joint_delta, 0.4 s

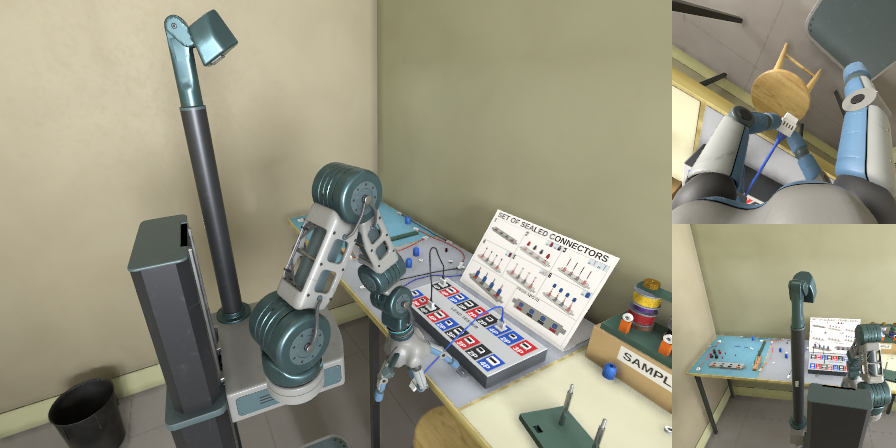R joints 102 -119 25 141 8 2 -65, 333 -117 2, 25 -7 -97, 16 99 -3, 17, tips 0 -18 157, 103 0 153, 0 19 157, -103 0 153. Torso joints 592. Base. Camera -63 -686 731, 31 86 -40, 93 -36 -5

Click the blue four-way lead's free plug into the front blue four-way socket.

R489557341501490623410485t500503499i499500501m500494497r501500501 B500500500
